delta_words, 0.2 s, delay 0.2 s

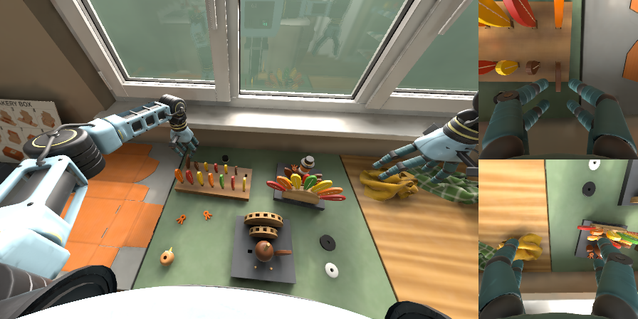R 451 357 243, 0 100 0, -100 0 9, 112, tips 19 -66 131, 19 66 131, -19 66 131, -19 -66 131. L -231 533 470, -1 100 -7, -99 0 15, 28, tips 19 22 131, 19 -22 131, -19 -22 131, -19 22 131. Base. Camera 633, 0 78 63, 100 0 0

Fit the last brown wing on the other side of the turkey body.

R right 0 tipaway 0 L down 6 tipaway 0 close 3t500497500i500503500m500502500r500498500 B500500500
